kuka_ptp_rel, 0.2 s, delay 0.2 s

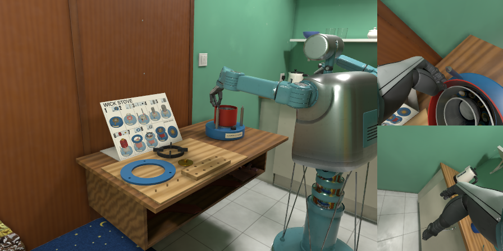R joints 74 98 -39 113 77 -85 44, 424 -521 283, 0 0 -100, 88 -48 0, 96, tips 15 -12 123, 21 106 124, 4 106 125. L joints 109 24 -96 67 75 -73 57, 671 167 175, -15 -6 -99, -97 -19 16, 0, tips 15 -40 123, 24 -50 125, 6 -51 124. Torso joints 242. Base. Camera -561 1283 538, 77 -56 -29, -58 -81 2

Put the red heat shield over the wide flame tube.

L: PTP_REL {A1 -0.34, A2 0.00, A3 -0.07, A4 0.19, A5 -0.29, A6 0.25, A7 0.31}
L: SET_index({index_x -0.6, index_y 1.8, index_z -1.2})
L: SET_middle({middle_x 0.8, middle_y -0.9, middle_z 0.9})
